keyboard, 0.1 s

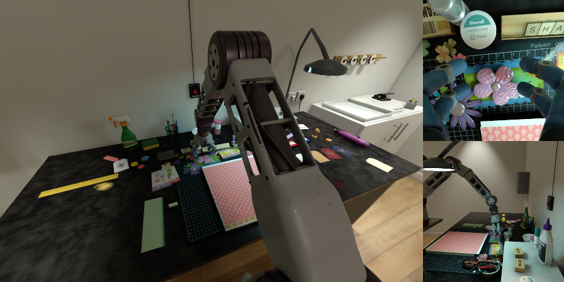R -50 542 680, -7 98 21, 96 1 27, 64, tips 18 -40 141, 18 40 141, -18 40 141, -18 -40 141. Camera 1337, 0 56 83, 100 0 0

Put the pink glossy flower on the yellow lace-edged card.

> f6 w1 x1
